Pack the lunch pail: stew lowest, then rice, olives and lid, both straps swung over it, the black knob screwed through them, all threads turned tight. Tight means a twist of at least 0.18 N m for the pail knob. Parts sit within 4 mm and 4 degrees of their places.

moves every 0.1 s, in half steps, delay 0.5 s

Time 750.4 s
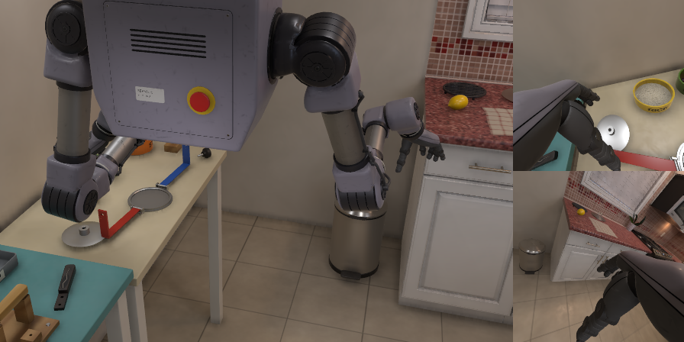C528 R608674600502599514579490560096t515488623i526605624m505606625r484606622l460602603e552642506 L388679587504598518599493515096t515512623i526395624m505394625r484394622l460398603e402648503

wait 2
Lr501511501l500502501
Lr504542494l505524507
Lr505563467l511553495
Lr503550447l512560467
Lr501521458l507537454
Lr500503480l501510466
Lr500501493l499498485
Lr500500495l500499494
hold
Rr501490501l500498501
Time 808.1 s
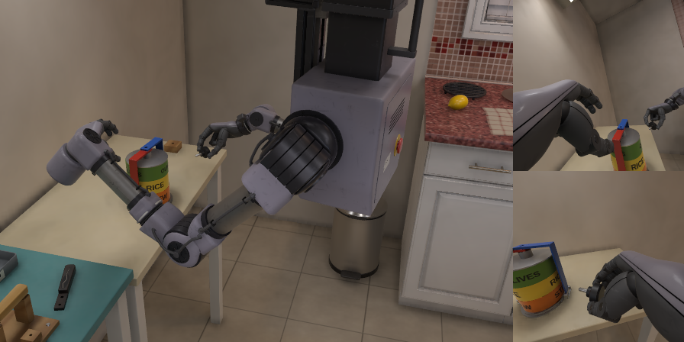C528 R457699663448576460425483564028t515525624i522567625m505568625r488543556l472540551e570678625 L405656586529566569524565428060t514491625i524416626m505416626r489460566l473463560e464670508

R474466477530476499500
R475468479530476499500 L500500500501500502500
R474470477532476498500
R474470477531476501500
R474470477531476501500
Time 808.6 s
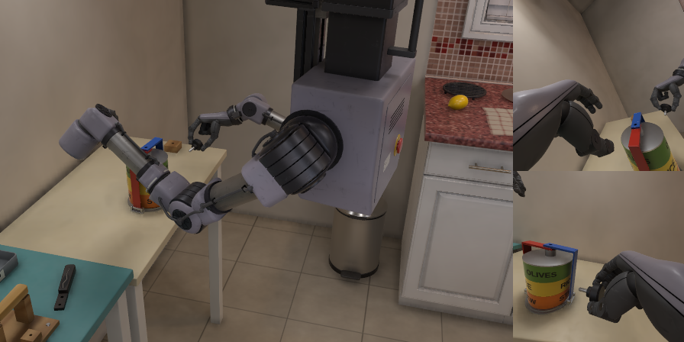C528 R451690659456586474414468540028t515525624i522567625m505568625r488543556l472540551e561680624 L401658602514576564516562423060t514491625i524416626m505416626r489460566l473463560e465663519

R475472479530476499500
R474472477530476499500
R474472477530476499500
R473472475530476499500
R473472475532478498500
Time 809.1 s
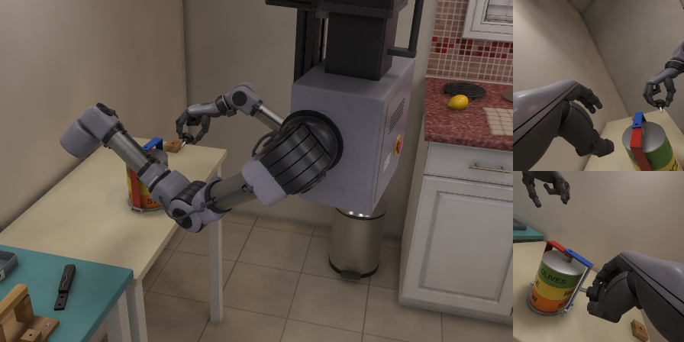C528 R444682653460591491408461509028t515525624i522567625m505568625r488543556l472540551e549681621 L401658602513576564516562423060t514491625i524416626m505416626r489460566l473463560e465663519

R473474475532478498500
R472476473530476499500
R473478475530476499500
R470478474531476501500
R470480474531476501500
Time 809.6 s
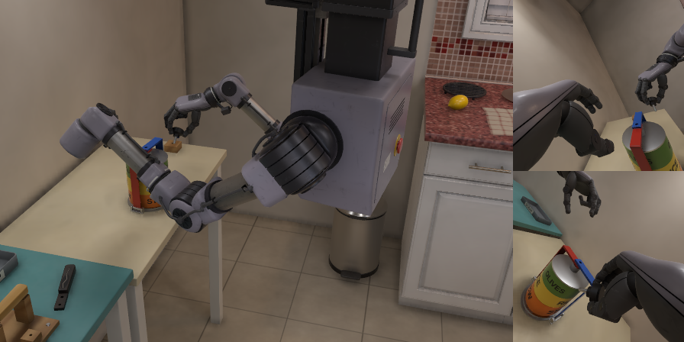C528 R437675648461592509410464477028t515525624i522567625m505568625r488543556l472540551e535680615 L401658602513576564516562423060t514491625i524416626m505416626r489460566l473463560e465663519

R470482474532476498500
R470484474532478498500
R468486471530476499500
R468494471530476499500
R470504474530476499500
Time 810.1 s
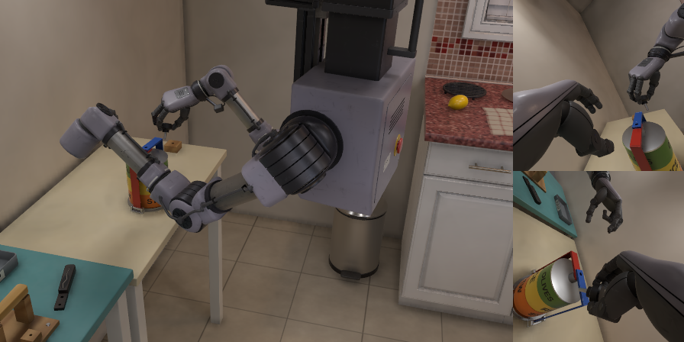C528 R430669642458587526418475449028t515525624i522567625m505568625r488543556l472540551e521678607 L401658602513576564516562423060t514491625i524416626m505416626r489460566l473463560e465663519

R474516477530478499500
R483516484524484500500
R491514491515490499500
R496510497506494499500
R498506501
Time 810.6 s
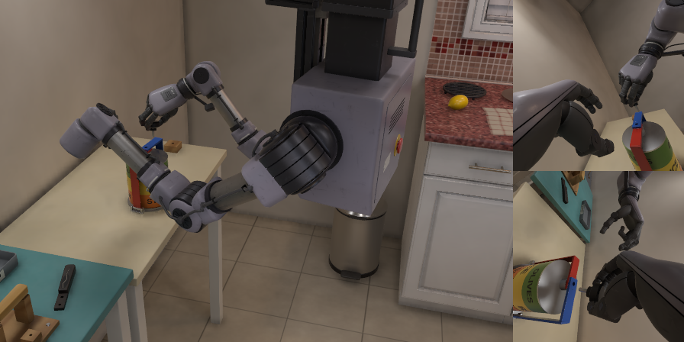C528 R421665635451577541431494428028t515525624i522567625m505568625r488543556l472540551e510675596 L401658602513576564516562423060t514491625i524416626m505416626r489460566l473463560e465663519

R500504500
hold
hold
hold
R499506498502500504500
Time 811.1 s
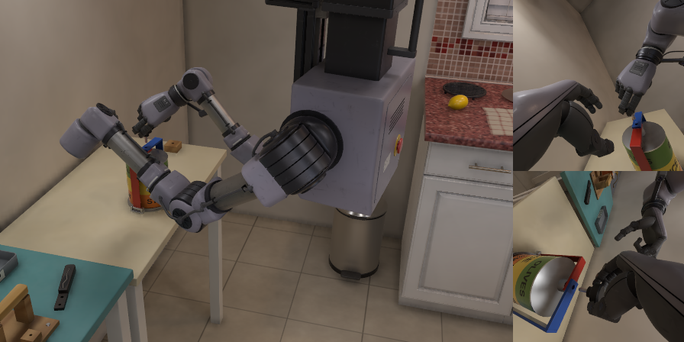C528 R418668632447571546440506420028t515525624i522567625m505568625r488543556l472540551e509675591 L401658602513576564516562423060t514491625i524416626m505416626r489460566l473463560e465663519

R498512496
R501512497
R500508500501500502500
hold
hold
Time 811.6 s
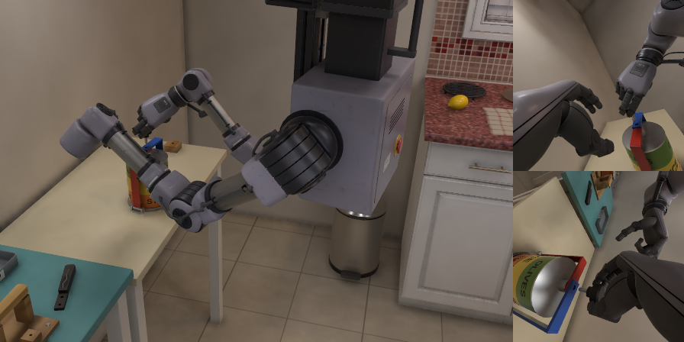C528 R417669632446570546440506420028t515525624i522567625m505568625r488543556l472540551e509675591 L401658602513576564516562423060t514491625i524416626m505416626r489460566l473463560e465663519

hold
R500502500
R498504501
R498508501
R501508502
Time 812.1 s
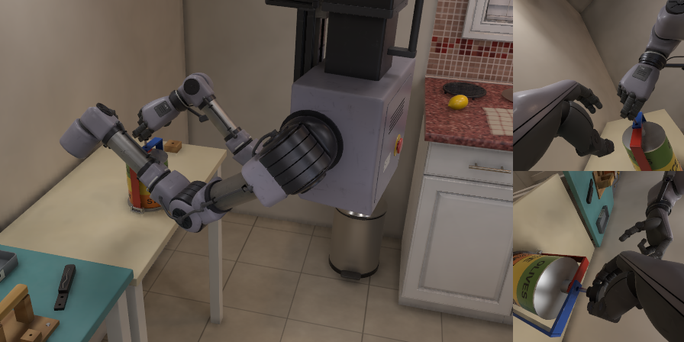C528 R417671632445569547440506420028t515525624i522567625m505568625r488543556l472540551e510677590 L401658602513576564516562423060t514491625i524416626m505416626r489460566l473463560e465663519

R501508502
R500506500
hold
hold
hold
R500506500
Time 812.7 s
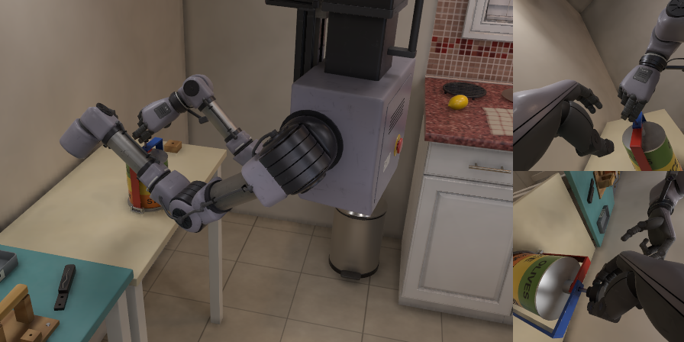C528 R417673632445569547440506420028t515525624i522567625m505568625r488543556l472540551e511677590 L401658602513576564516562423060t514491625i524416626m505416626r489460566l473463560e465663519

R501512497
R501516497
R500514500
R500512500
R500508500
hold
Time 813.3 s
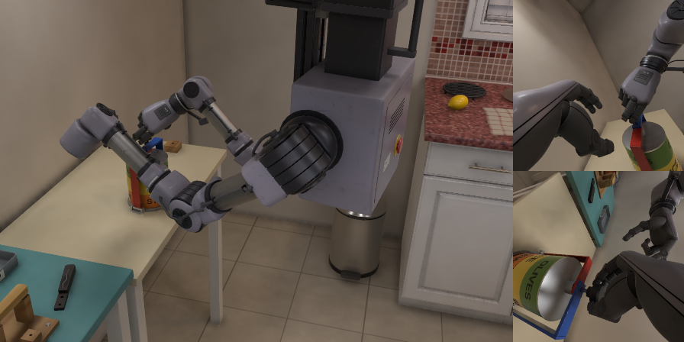C528 R417675632445569547440506420028t515525624i522567625m505568625r488543556l472540551e512678590 L401658602513576564516562423060t514491625i524416626m505416626r489460566l473463560e465663519

hold
R500502500500506500500t502511498i500494499m500495499 L510510493503502501500
R499502498500512500500t501500500i500500501m500499500 L522524485506504504500
R501502497500510500500t500499500i500501500m500501500 L542548480510508506500
R502502499499504498500 L557568484513512509500
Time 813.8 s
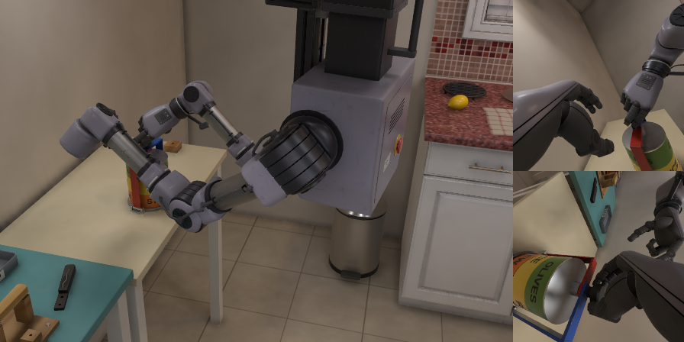C528 R417677632445569547440506420028t514525624i522567625m505568625r488543556l472540551e513679589 L401658602513576564516562423060t514491625i524416626m505416626r489460566l473463560e465663519

R501500502495500494500t500501500i500501500m500501500 L563584497516514510500
R499496503490500487500t501500500i500501500m500501500 L557592513517516512500
R495494503482500480500t501496500i500505500m500505500r500500501 L544596532517516512500
R495494503477498475500t501492500i501509500m500509500r500498505l500499504 L529590544516514510500
R495492504477498475500m500507500r500499505 L512570545513512509500
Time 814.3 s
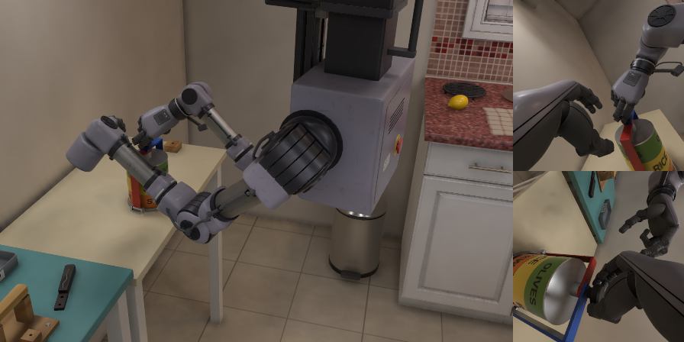C528 R417677632448569550435506424032t514522624i522568626m505570625r488543556l472540551e512679586 L409667599513572568508568427060t514491625i524416626m505416626r489460566l473463560e472672516

R495492504475498474500t500497500m500502500r500499505l500499505 L499554540511510508500
R495494504475500474500i500501499r500499505l500499504 L492534530507506506500
R495494504477500475500t500501500r500499505l500499504 L491520519504504503500
R497494504477498475500 L497514508
R495494504475498474500 L499510503
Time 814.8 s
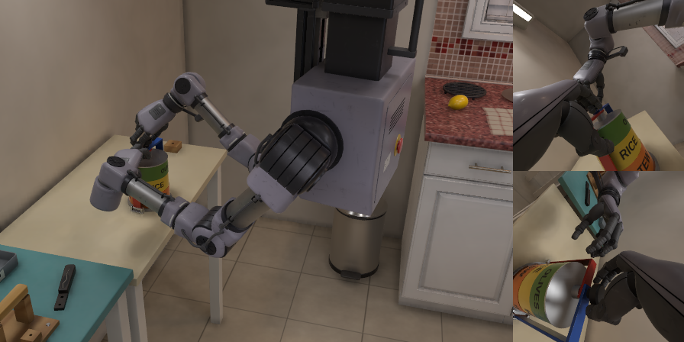C528 R417677632461584537437505423046t515516624i523576626m505578625r488541560l473539554e505671594 L420690608516563576492578438060t514491625i524416626m505416626r489460566l473463560e476675514

R495496504475498474500 L500506500
R495496504476498476500 L500506500
R496496502482500480500
R499498503485498483500t500502500i500499500m500498500
R500500500491490491500t500505500i500496500m500495500 Lm500503500
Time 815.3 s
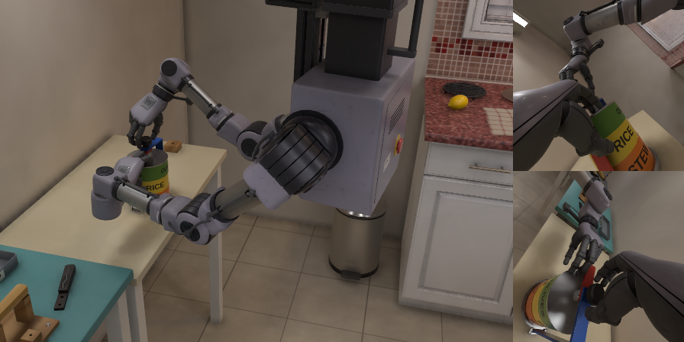C528 R417676632483597516439502421046t515516624i523577625m505577625r489540566l473538559e498659604 L419695612517560578488580441061t514491625i524416626m505415626r489460566l473463560e469669516

R500500500496482497500t500508500i499492500m500492500 Lm500503499
R500500500500486500500t500510500i499490500m500495500 Li500502499
Rt500504500i500496500m500495500 Lm500504499
Rt500498500m500499500 Lm500504500
Rt501515496i500493498m500492497r500500499l500500499
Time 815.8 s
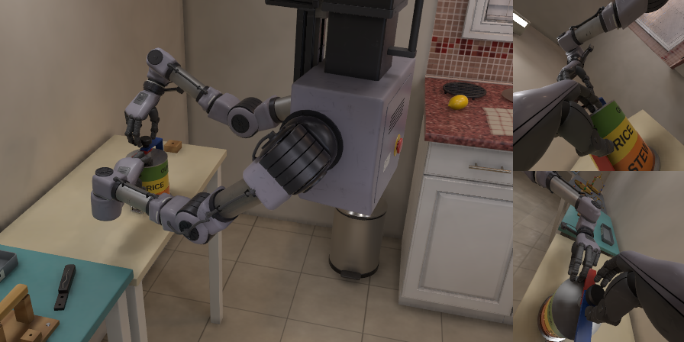C528 R417675632500600500442500419043t515518624i523576625m505575625r489540566l473538559e492645610 L418696612517560578488580441062t514491625i524415626m505414626r489460566l473463560e468669516

Rt503531490i499486496m500486494r500500497l500500497
Rt504542483i498480494m500481492 Li500501501m500504500
Rt505540483m500481492r500500497l500500498 Lm500504500
R499500498500528500500i498480493r500500497l500500498
R499502498500570500500t505537485i498480494l500500498 L502504499m500505500
R499502498500598500500t504533487i499482495m500483494r500500497l500500498
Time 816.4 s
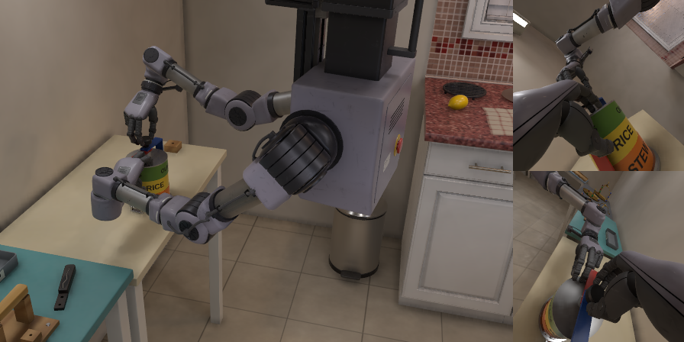C528 R417675632500600500447500415029t515524624i522569625m505569625r489540565l473538558e491643611 L418696613517560578488580441061t514491625i524416625m505414625r489460566l473463560e468669516

R498502496500606500500t504530489i499484496m500485495l500501498
R497502499501612502500t504527491i499487496m500487495r500501497l500501498 Li500502500
R497502499501614502500t504524493i499489497m500489496l500501498
R497502499500610500500t504521494i499490497m500490497r500501498l500501498 Lm500505500
R497502499502612499500t503520494m500491497r500501499
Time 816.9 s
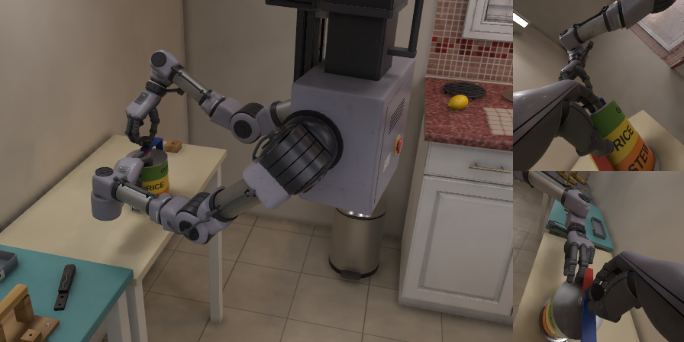C528 R417675632501600500417500444028t514525624i522568625m505569625r489540560l473538554e496655606 L418696612517560578488580442061t514491625i524416626m505415625r489460566l473463560e468669516

R498502501502612499500t503519495i499491498r500501499l500501499
R497502499502614499500t503523493i499490497m500490496r500501499 Li500501500
R497502499501612497500t504528492i499488497m500488496
R497502499501614497500t505529490i499487496m500487495
R498502501502612499500t506530490i499486496
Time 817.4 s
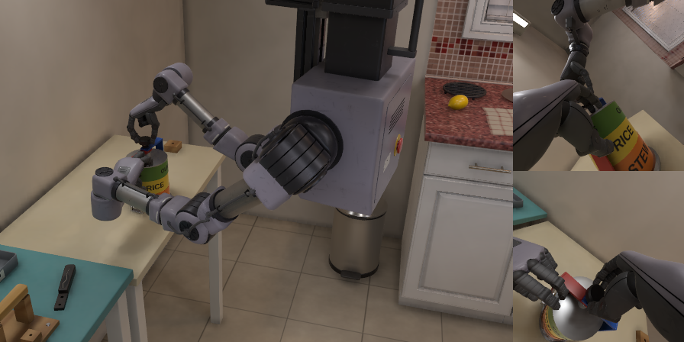C528 R416675632500600499409500542029t514524624i522568625m505568625r488542557l472540551e497666585 L418696612517560578488580442060t514491625i524416626m505415625r489460566l473463560e468669516

R498502501502612499500
R498502501502590499500t503516496i499493498m500493498
R500502500502548499500t501500500i500500501m500499500
R500500500500494500500t501499500i500501500m500501500
R499500498499436498500t501499500
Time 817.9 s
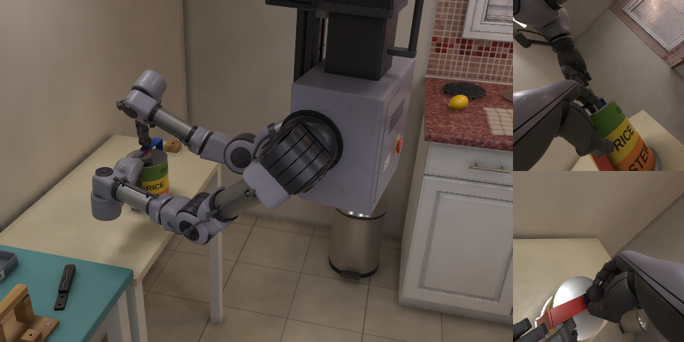C528 R416676632500600499489501599029t513524624i522568625m505568625r488543556l472540551e489655578 L418695612517560578488580442060t514491625i524416626m505415625r489460566l473463560e469669516

R501500497500398500500i500501500 Li500500499
R501500497500386500500t500499500i500501500m500500499 Lm500505499
R502500499500388500500t500496500i500504500m500504500
R503500501502388499500t500495500i500503500m500504500
R504500500501386502500 Li500500501
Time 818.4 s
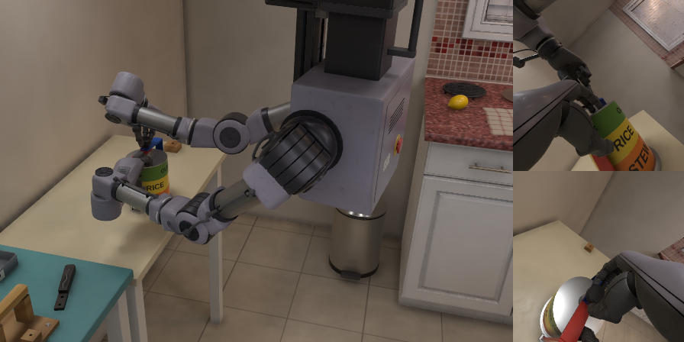C528 R416675632500600500511500599033t513522624i523570625m505571625r488543556l472540551e486650579 L418695612517560579488580442060t514491625i524416626m505415625r489460566l473463560e469669516

R504500500500388500500t501499500i500501500r500499504l500499503
R503500501500386500500t501501500r500499505l501498505
R500500500500386500500i500501500r500499506l501498506 Lm500506500
R503500501497386499500t501501500r500499505
R503500501497386499500r500499505l500499503
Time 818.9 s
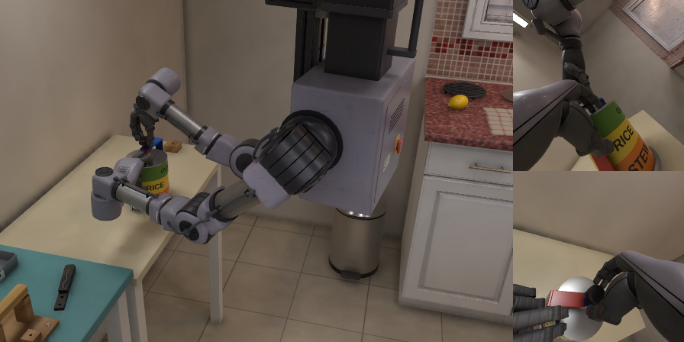C528 R416675632500600500420500560041t513518624i523573625m505574625r488543556l472540551e496665581 L418696612517560578488580442060t514491625i524416625m505415625r489460566l473463560e469669516

R504500503497390499500t501504500i500497500m500497500r500499504l500500503
R504500503497394499500t500505500i500495500m500495500l500500502
R504498503497414499500t500505500
R503498501498450501500t500499500i500495500m500495500
Ri500499500m500495500
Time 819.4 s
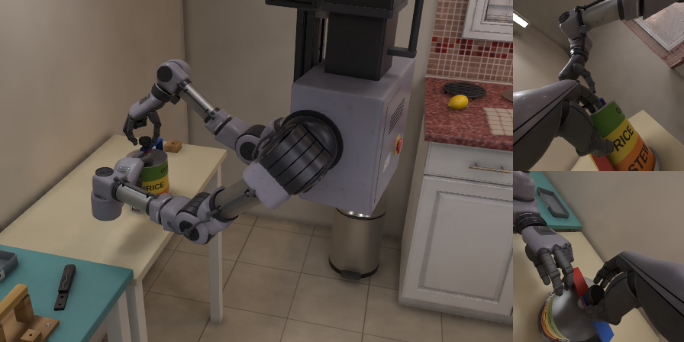C528 R416675632500600501408500460040t515519624i523574625m505575625r489541564l473538558e498659602 L418695613517560578488580442060t514491625i524415626m505415625r489460566l473463560e469669516

Rt500505499i500498499m500499499
R500500500499518498500t501523494i499492497m500493497r500500498l500500498
R500502500501558497500t502532490i499486496m500489495r500500497
R501502497502592499500i499486496m500488495r500500497l500500497
R498502496500608500500t503531490i499484496m500486495r500500497
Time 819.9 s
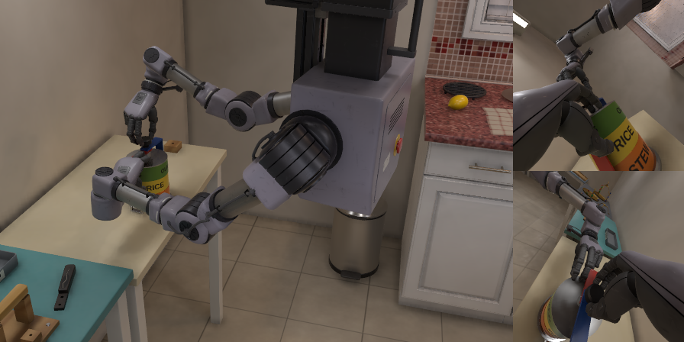C528 R416675632499600500448499415033t515521624i522569626m505568625r489540566l473538560e491643611 L418695613517560578488580442061t514491625i524415626m505415625r489460566l473463560e469669516

R499502498498612501500t505534487i499483495m500484494r500500497l500500498
R497502499500614500500t506537484i499482494m500483493r500500497l500500498
R497502499500612500500t506536486i499483495m500484494r500500497l500500498
R497502499502614499500t505533487i499484495m500485494r500501497l500500498
R497502499502614499500t505531489i499485496m500486495r500501497l500501498
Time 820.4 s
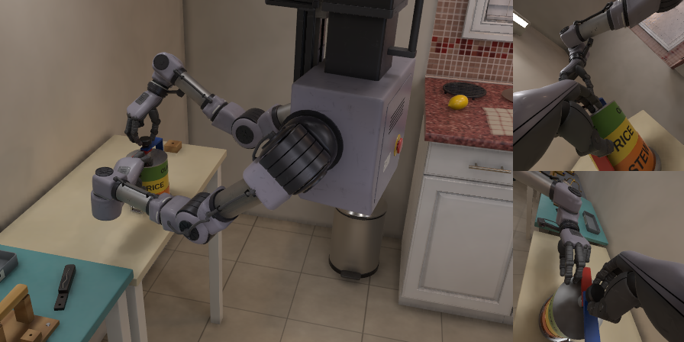C528 R417675632500600501415501447028t514525624i522568625m505568624r489540563l473538557e496654607 L418695613517560578488580442060t514491625i524415626m505416625r489460566l473463560e468669516

R497502499502614499500t504529490i499486496m500488495l500501498
R497502499502612499500t504526492i499488497m500489496r500501498l500501498
R497502499502614499500t504523493i499489497m500490496
R498502501502612499500t504522494m500491497r500502499l500501499
R498502501501612497500i499490498
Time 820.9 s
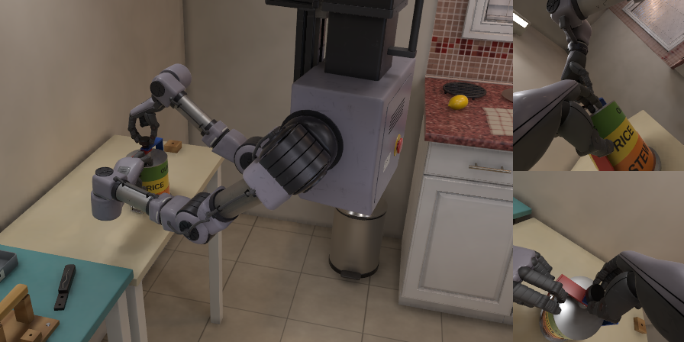C528 R416675632500600499416501555028t514525624i522568625m505568625r488541558l473538554e497665583 L418695612517560578488580442060t514491625i524415626m505415625r489460566l473463560e468669516

R498502501501598497500t503514496i499493498m500494498
R498502501502564499500t501504500i500499500m500498500r500499500
R500502500502528499500t501500500i500501500m500501500l500499500
Rt501500500
R500502500t501500500i500501500
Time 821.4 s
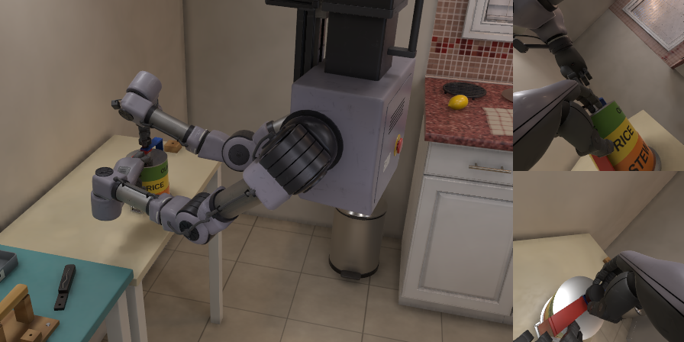C528 R416676632499600499503501600029t514524624i522568625m505568625r488543556l472539551e487652578 L418695612517560579488580442060t514491625i524415626m505416625r489460566l473463560e469669516

Rt501499500i500501500m500501500
Rt501497500i500504500m500503500
Rt501495500i500505500m500506500r500499504l500499503
Rt500497500m500504500r500499505l500499505
R500500500498476501500t500499500m500501500r500499505
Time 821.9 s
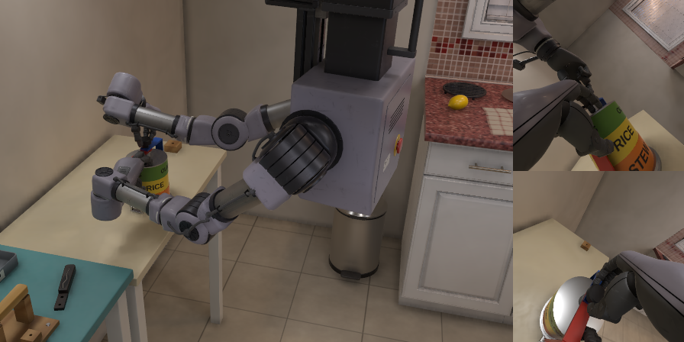C528 R416676632500600500532500595032t514522624i522569625m505570625r488542556l473539551e483643581 L418695612517560579488580442060t514491625i524416626m505416625r489460566l473463560e469669516

R499500498498432501500r500499506l500500505
R503500496500400500500r500499505
R505500497502388499500
R504500498502388499500r500500502l500500501
R503500501500388500500
R502500499500388500500
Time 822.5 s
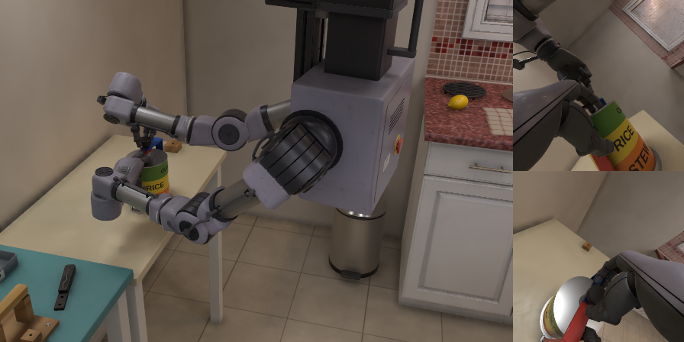C528 R415676632500600499519501598041t515519624i523575625m505575625r489541561l473538556e486650579 L418695613517560578488580442060t514491625i524416626m505416625r489460566l473463560e469669516

R502498499501388502500
R502500499498388501500
R503500501498386501500
R503498501500388500500
R503498501499388498500
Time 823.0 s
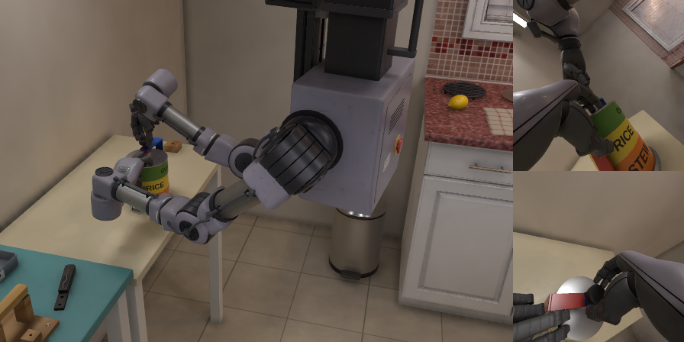C528 R416676632501600500426501567041t515519624i523575625m505574625r489540566l473538559e496665581 L418695612517560578488580442060t514491625i524415626m505416625r489460566l473463560e469669516

R503498501497386499500t500504500i500497500m500497500
R502498504497392499500t500505500i500495500m500496500
R503498501497412499500t500505500m500496500
R502498499497452499500t500499500i500495500m500496500
Ri500495500m500496500
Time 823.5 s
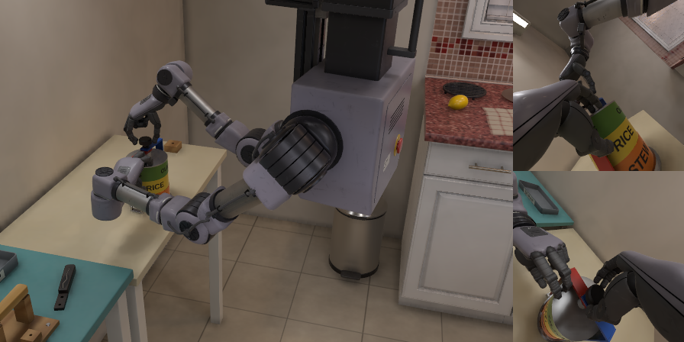C528 R416676632500600502404500471041t515519624i523575625m505574625r489540566l473538559e498660602 L418695613517560579488580442060t514491625i524415626m505416625r489460566l473463560e469669516

Ri500501500m500496500
R502502499500518500500t501514498i500495499m500496499r500500499l500500499
R500502500500558500500t502527493i499489497m500491496r500500497l500500497 Lm500506499
R502504499499592498500t502523494i499490497m500492496
R501504497500606500500t503522494i499489497m500491497r500500497l500500498
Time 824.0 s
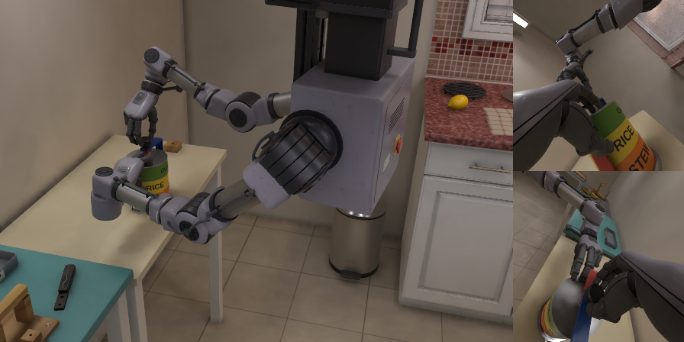C528 R416675632500600500448500415033t515521625i522569625m505569625r489540566l473538559e491643611 L418695613517560578488580442060t514491625i524415626m505416625r489460566l473463560e469669516

R500502496500610500500t504525492i499487496m500489496r500500497l500500498
R498502496500612500500t504528491i499486496m500488496l500500498
R498504496500612500500t505530489i499484495m500487494r500500497l500500498
R498502496500616500500t506533488i499483495m500486494l500501498 Lm500505500
R499502498500614500500t506531489i499484495r500501497l500501498
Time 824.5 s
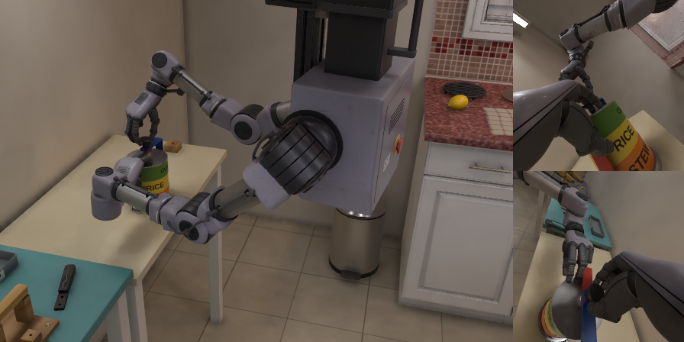C528 R416675632500600500415500447028t514524624i522568625m505567624r489540563l473538557e497658604 L418695613517560578488580442060t514491625i524416626m505416625r489460566l473463560e468669516

R497502499502612499500t506529490m500487495l500501498
R496502497502612499500t505528491i499486496m500488496r500501498l500501498 Lm500505500
R496502497502614499500t505526491i499487496m500489496r500501498
R496502500502612499500t505525492m500490496l500501499
R496504500502612499500t505524493i499488497r500501499
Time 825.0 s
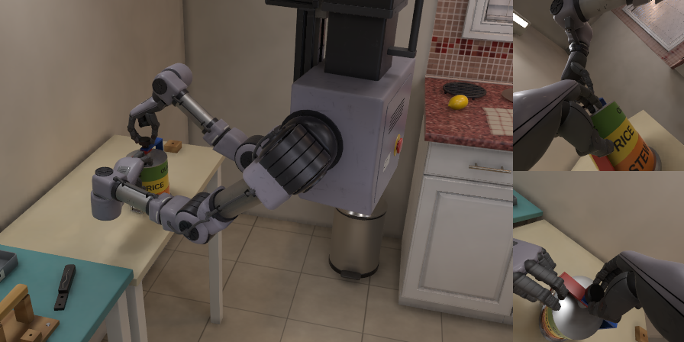C528 R416676632500600499411500546027t513525624i522568625m505567624r489540559l473538554e497665583 L418695612517560578488580442060t514491625i524416626m505416625r489460566l473463560e469669516

R496502500502602499500t504516496i499492498m500494498
R498502501502564499500t502504500i500499500m500498500
R498502501500512500500t501500500i500501500m500500501r500499501
R497502499498452501500t502500500m500501500
R496500497500408500500t502500500i500501500
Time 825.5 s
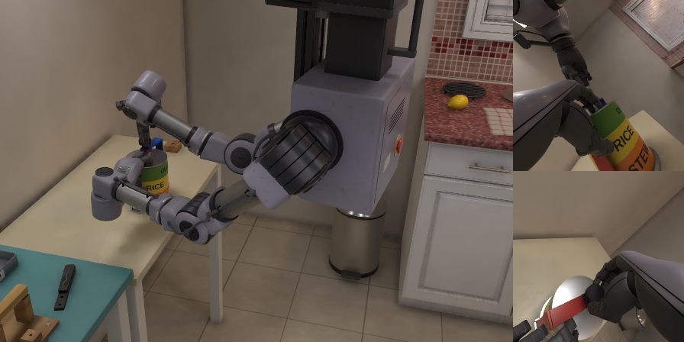C528 R416676632500600499493501600028t513524624i522567625m505567624r488542556l472540551e487652578 L418695612517560579488580442060t514491625i524415626m505415625r489460566l473463560e469669516

R501500497502390499500t501500500i500501500m500500499
R501500497502386499500t501497500i500504500m500503500
R502500499500386500500t501495500i501506500m500505500r500499503l500498503
R502500499500388500500t502496500i500504500m500505500r500499505l500499504 Li500501500
R502500499501386502500t501499500m500502500r500499506l500499505 Li500501499
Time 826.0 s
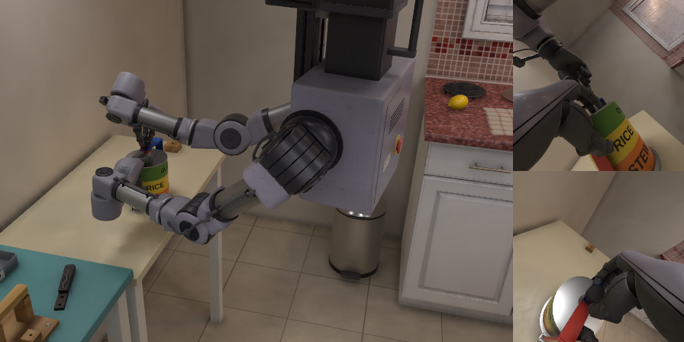C528 R416676632500600499507501600032t512522624i522569625m505569625r488541557l472540551e488654578 L418695613517560579488580442060t514491625i524415626m505416625r489460566l473463560e469669516

R502500499500388500500i500499500r500500506l500499505
R503500501500386500500r500500504l500499504
R503498501498388501500
R504500503497384499500r500500501 Li500500501
R504500503497388499500t500502500i500498500m500498500r500500501l500500501
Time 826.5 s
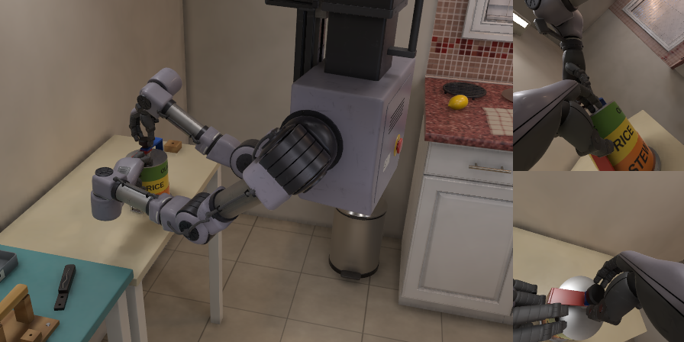C528 R416676632500600500417500556042t514518624i523575625m505575625r489540560l473539554e497666583 L418695612517560578488580442060t514491625i524416626m505415625r489460566l473463560e469669516

R504500503497392499500t500505500i500496500m500496500
R503500501497404499500i500496500m500496500
R503498501497438499500t500504500i500496500m500496500
Rt500499500i500496500m500496500
R502500499500496500500i500496500m500496500
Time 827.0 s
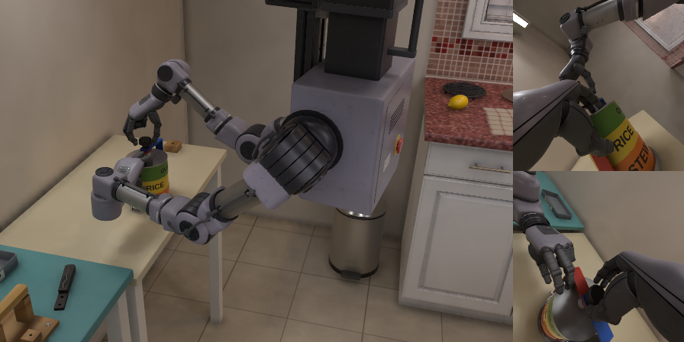C528 R416676632500600501410500457040t515519624i523574625m505575625r489540566l473538559e497657605 L418696613517560578488580442060t514491625i524416625m505415625r489460566l473463560e469669516

R500500500500508500500t500508498i500498499m500498499
R500502500502544499500t502526494i499491498m500492497r500500498l500500498 Lm500506499
R500504500502584499500t504539486i499484495m500485494r500500497
R500504496500606500500t505541483i498480493m500482492l500500497 Li500500499
R498502496498610501500i498478493m500481492r500500497
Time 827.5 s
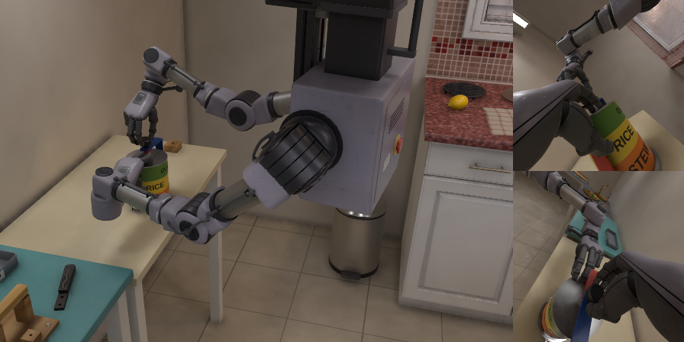C528 R417676632500600500448500415033t515521625i522569625m505569625r489540566l473538560e491643611 L418695613517560578488580442060t514491625i524416626m505415625r489460566l473463560e469669516

R498502496500612500500t505537485i498480494m500482493r500500497l500500498
R496502497500612500500t505535486i498481494m500484493l500500498
R496504497500614500500t504531489i499484496m500486495r500500497l500500498 Li500500501
R497504499502614499500t504527491i499486496m500488496l500500498
R497504499502612499500t504524493i499488497m500490497r500501497l500501498
